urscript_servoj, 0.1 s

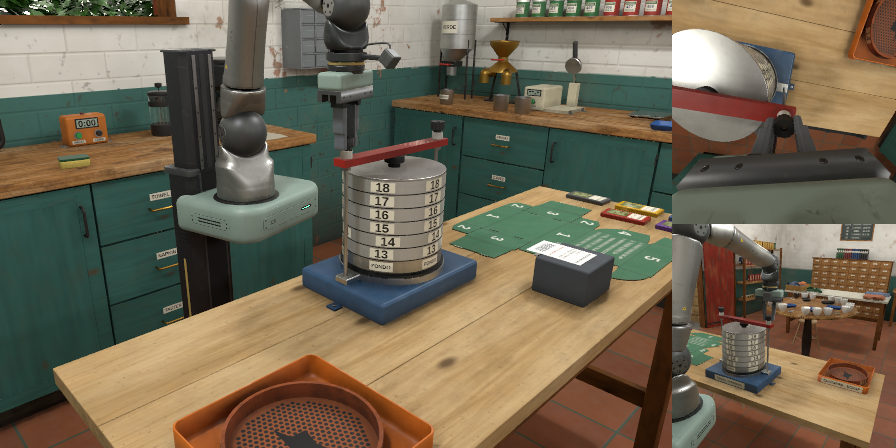R joints 25 9 1 102 0 69 -25, 448 -183 320, 0 0 -100, 2 -100 0, 26. Torso joints 519. Base. Camera 961 -1010 512, -51 79 -34, 84 54 0
servoj([0.4396, 0.1624, 0.0205, 1.7784, -0.0023, 1.2027, -0.4391])
rq_move(195)
set_torso([0.519])
set_base([0.000, 0.000, 0.0000])

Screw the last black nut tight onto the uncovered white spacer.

servoj([0.3983, 0.1643, -0.0279, 1.7761, 0.0068, 1.2025, 0.0397])
rq_move(255)
set_base([0.000, 0.000, -0.0001])
